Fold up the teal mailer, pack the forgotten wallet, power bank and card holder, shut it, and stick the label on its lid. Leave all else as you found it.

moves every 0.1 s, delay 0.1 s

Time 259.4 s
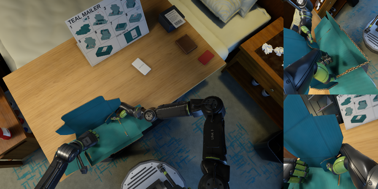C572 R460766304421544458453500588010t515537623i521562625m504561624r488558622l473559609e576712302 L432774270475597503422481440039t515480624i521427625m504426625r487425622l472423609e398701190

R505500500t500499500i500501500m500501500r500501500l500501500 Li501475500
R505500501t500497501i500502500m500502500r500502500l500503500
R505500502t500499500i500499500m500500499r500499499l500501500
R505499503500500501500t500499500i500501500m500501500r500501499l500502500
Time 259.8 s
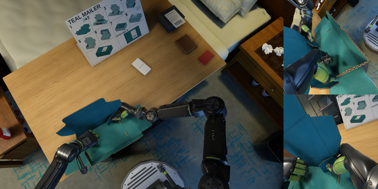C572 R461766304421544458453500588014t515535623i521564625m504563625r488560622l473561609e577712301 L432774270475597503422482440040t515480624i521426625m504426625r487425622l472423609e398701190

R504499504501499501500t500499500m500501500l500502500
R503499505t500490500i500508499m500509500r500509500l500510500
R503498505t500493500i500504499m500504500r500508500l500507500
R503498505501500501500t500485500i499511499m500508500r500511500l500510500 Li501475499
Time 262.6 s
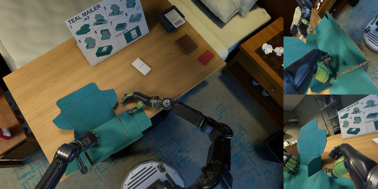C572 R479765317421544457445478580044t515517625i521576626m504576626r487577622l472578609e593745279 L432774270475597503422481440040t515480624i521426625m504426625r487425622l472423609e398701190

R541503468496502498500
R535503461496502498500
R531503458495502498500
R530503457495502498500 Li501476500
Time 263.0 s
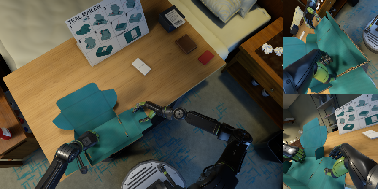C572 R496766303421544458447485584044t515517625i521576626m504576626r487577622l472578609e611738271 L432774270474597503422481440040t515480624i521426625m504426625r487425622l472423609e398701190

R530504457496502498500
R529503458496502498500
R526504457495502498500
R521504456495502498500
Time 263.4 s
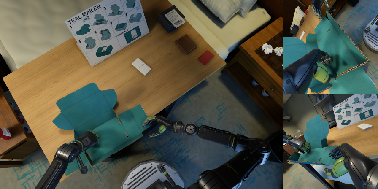C572 R509767284421544458450492586044t515517625i521576626m504576626r487577622l472578609e625729259 L432774270474597503422481440040t515480624i521426626m504426625r487425622l472423609e398701190

R503502463496501498500
R485501472497501499500e494489524
R476501479497501499500e485496534 Li502477499
R481499494498501498500e485497529
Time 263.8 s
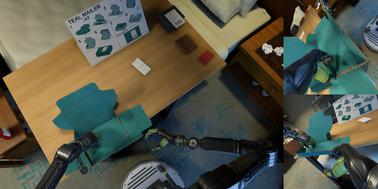C572 R508768269420543458452497588044t515517625i521576626m504576626r487577622l472578609e629723257 L432774270474597503422481440040t515480624i521426626m504426625r487425622l472423609e398701190

R487495513499500498500
R486493524
R481491527i500501500
R475491520
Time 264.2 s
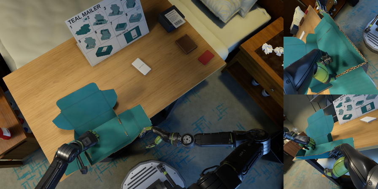C572 R502766274421544457452500588043t515517625i521575625m504576626r487577622l472578609e623721269 L432774270474597503422481440040t515480624i521426625m504426625r487425622l472423609e398701190

R469492510500500500500t500502500i500499500m500499500r500498500l500498500
R469495499t500505499i500498499m500498499 Li502476500
R475498493t500509498i500495499m500497499r500496500l500496500e479510516
R480501494t501512498i500494499m500496499e481507514
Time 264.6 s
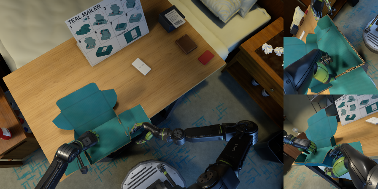C572 R490764277421544457453500588039t515520624i521573625m504575625r487575622l472577609e613724278 L432774270474597503422481440040t515480624i521426625m504426625r487425622l472423609e398701190

R481502497t501511498i500494499r500495500l500495500e481507512
R484503500i500496500m500497500r500496500e484506509
R487502501t501504500r500495500l500495500e487504507
R490502501t501505499i500496500m500497500r500496500l500496500e490502506
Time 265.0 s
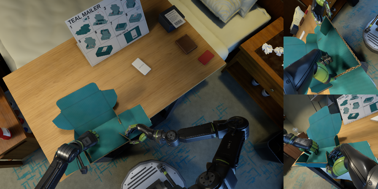C572 R483765275421544457453500588025t515529622i520568624m504571625r487570622l472572609e606727283 L432774270474597503422481440040t515480624i521426625m504426625r487425622l472423609e398701190

R492501502t501507499i500496500m500496500r500496500l500496500e492501505
R493502502r500497500l500497500e493502504
R494502501t500508498i500497499e493501504
R494501500e494500504
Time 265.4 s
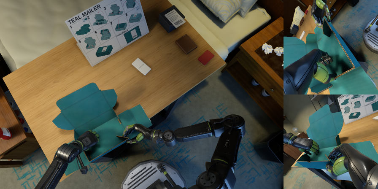C572 R480766276421544457453500588019t516532623i520565624m504567625r488565622l472567609e602728285 L432774270474597503422481440040t515480624i521426625m504426625r487425622l472423609e398701190

R495500499t500508498i500496499m500497499r500497500l500497500e494500504
R495500499e494500504
R495500498e495500503 Li501477500
R496500498t502508498l500499500e495499503
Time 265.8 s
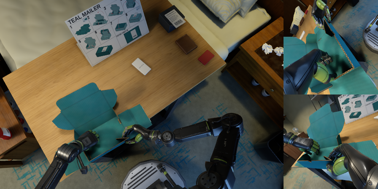C572 R479766275421544457453500588015t515533622i520561623m504564624r488562622l472564609e600727287 L432774270474597503422481440040t515480624i521426625m504426625r487425622l472423609e398701190

R497500497t502508498m500499500r500499500l500499500e496499503
Ri500498500
Rm500499500r500499500l500499500 Li502477500
Ri500497500m500499500r500498500l500499500
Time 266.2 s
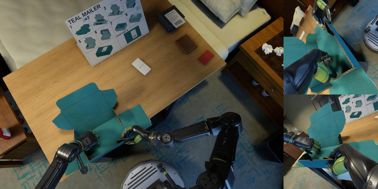C572 R478766274421544457453500588011t515536622i520561624m504563624r488561622l472563609e599727288 L432774270474597503422481440040t515480624i521426625m504426625r487425622l472423609e398701190

Rt502506499m500498500l500498500
Rt502507499
Ri500498499r500499500
Rt502508498i500497500m500499500r500499500l500499500
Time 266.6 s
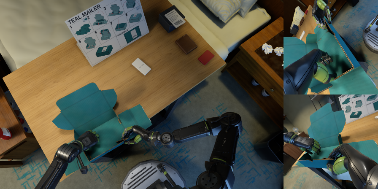C572 R478766274421544457452500588009t515537622i520559624m504561624r488560622l472561609e599727288 L432774270474597503422481440040t515480624i521426625m504426625r487425622l472423609e398701190

Rm500498500r500498500l500498500
Li502478500
Rt502509497i500497499m500498500r500498500l500498500
hold
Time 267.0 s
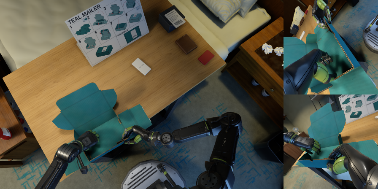C572 R478766273421544457452500588006t515537622i520558624m504559624r488558622l472560609e599727288 L432774270474597503422481440040t515480624i521426625m504426625r487425622l472423609e398701190

hold
Rt502508498
L500505498t500509500i502469498m500491500r500492500l500492500
Ri500497500m500499500r500499500l500499500 L500490498499500499500t500510501i502466497m500490500r500490500l501493500
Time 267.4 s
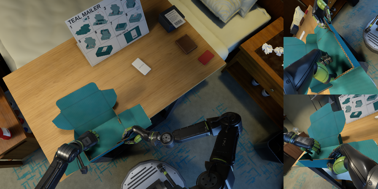C572 R478766273421544457452500588005t515538622i520557624m504559624r488557622l472559609e599727288 L432774270474597503422481440040t515481624i521425625m504425625r487425622l472423609e398701190

L501478498499501495500t500510501i502467496
Rt501506498i500495499r500498499 L499476499501501490500t500505500i500498499l500496500
Rt501503499i500496499m500499500l500498500 L498483498503500485500i498518503e496503487
L497488497503500483500i498521503e497509487
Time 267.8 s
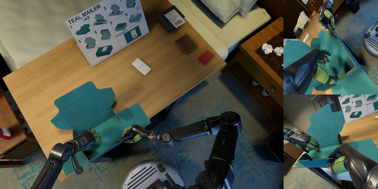C572 R478766274421544457453500588004t516539622i521558625m504558624r487557622l473558609e599727288 L432767270485599504420490441070t515491625i523396623m504416625r487415622l473414609e397700187

Rt501504499 L496489498503500483500i499515501
Rt501506499 L497490498503501483500
Rt501506499i500498499 L496490498504501482500
L496490497504500482500
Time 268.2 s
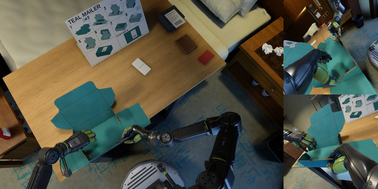C572 R478766274421544457453500588004t515538623i521557625m504558624r487557622l473556609e599727288 L431762270511599509420514441061t515491624i521415625m504416625r487415622l472413609e396705181

Ri500497499m500499500 L495491496503500483500
Rt501507498i500496499m500498500 L493493496503501483500
Rt501508497i500495499 L492495495503501482500
Rt501510496i500494498 L492498494503500482500
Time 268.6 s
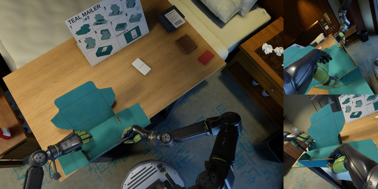C572 R478766274421544457453500588004t515539623i521557625m504558625r487557622l473556609e599727288 L429759268536592514427537443061t515491624i521415625m504416625r487415622l472413609e397712178

Rt501509497i499495498 L491501494504500483500
Rt501506499i499497499 L491504494504500483500e507524501
Rt501505498 L492505495503501485500e509524503
Rt501506498 L496503497501501492500e506514503
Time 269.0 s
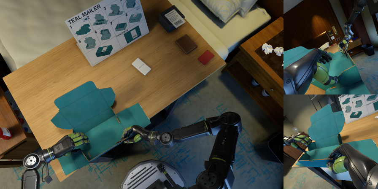C572 R478766274421544457453500588004t515539623i520557625m504557625r487557622l473556609e599727288 L426759266558579518439557446061t515491624i521415625m504416625r487415622l472413609e399721177

R500500499t501508497i500496498 L500500499t500499500
Rt500506498i500497499r500499500 L501500499500500500500
Rt501507498i500496499 L501500499
Rt501508497 Lt501499500i500499500
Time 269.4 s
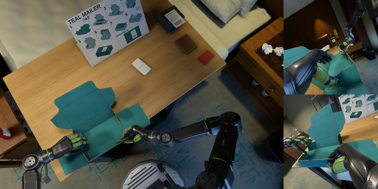C572 R478766274421544457453500588004t515539623i521557625m504557625r487557622l473556609e599727288 L426760266562577519441560446060t515491624i521415625m504416625r487415622l472413609e401725177

Rt501509497i500495498m500498499r501498499l500499500 Lt522488501i501488499m500493501r500498500
Lt547465491i502474494m500474500r499486500l498496498
Lt553442474i504456483m500450491r498469496l494484493
Rl500499500 Lt531429457i505455475m500447483r497456486l491474486
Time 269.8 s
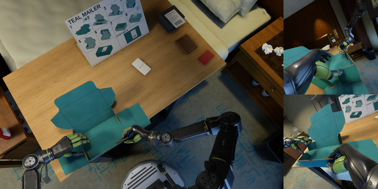C572 R478766274421544457453500588003t516539623i521557625m504557624r488557622l473555609e599727288 L426760266562577519441560446058t550471622i522397622m504399627r487406622l471411608e401725177

Rr500499500 Lt498437457i503473482m500464482r496457478l490471480
Lt484460472i501489491r498477485
Lt487483488i501494494m500492492r499490492
Lt492494497m501493493r499494494l499497496
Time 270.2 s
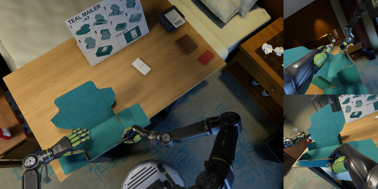C572 R478766274421544457453500588003t516539623i521557625m504557624r488557622l473555609e599727288 L426760266562577518441560446027t562399575i526361601m504353608r483361603l461380589e401725177

Rt501510497i499494499r500498499 L500502500t495498500l500498497
Rt501511496i499494498m500497499 L497513502e507511507
L495523504500499500500m500499499e511518510
L495526505e512517512
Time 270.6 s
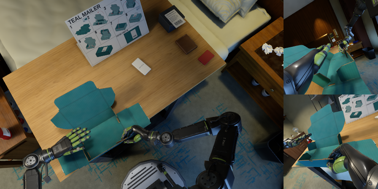C572 R478766274421544457453500588003t516539623i520556625m504557625r488557622l473555609e599727288 L425764267562577519441560446029t555396574i527357597m505347602r482355598l460377585e402726179

Ri500494498 L497523503500499500500e510515512
L499518502
L500515499
L501511497
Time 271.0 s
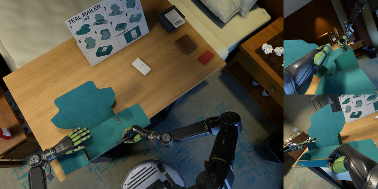C572 R478766274421544457453500588003t516539623i521557625m504557625r488557622l473555609e599727288 L424774268562576519442560445030t555396574i527357597m505346602r482355598l460377585e406733183

L503507494
L506503492
L507503489
L507503488
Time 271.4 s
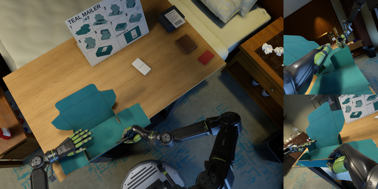C572 R478766274421544457453500588003t516539623i521557625m504557625r488557622l473555609e599727288 L425776266561577520442560446030t555396574i527357597m505346602r482355598l460377584e407735181

L506504489l499501501
L506505490
L506506491l499501502
R499499502 L503507495501500501500
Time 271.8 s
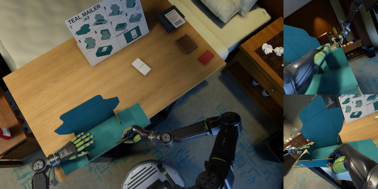C572 R478766274421544457453500588003t516539623i521557625m504557625r488557622l473555609e599727288 L427777262561577520442560446030t555396574i527357597m505346602r482355598l460377585e406736176

R498499503 L500508499503500502500
R498500503t500510497r500499500e497497504 L499509501503500502500l500501501
Rt500507498i500495498m500498499 L500508502502500502500
Rt500509497i500494498 L504507503l499502502
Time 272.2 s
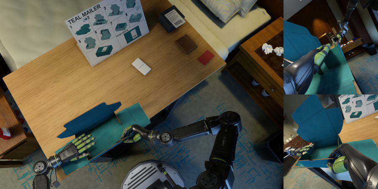C572 R478766275421544457452500588003t515539623i521556625m504557624r488556622l473555609e598727289 L427779261558578525439561450030t555396574i527357597m505346602r482355598l461376585e406737174

R499499501t500506498i500496499 L507505504
R497499503500499500500t500502500i500499500m500499500 L509505505l498500500e502500506
R496500505500498500500t500499500i500502500m500502500r500502500l500502500 L509505505t501500500l498500499e501500506
R498500506t500498500i500503500m500503500r500503500l500503500e497494504
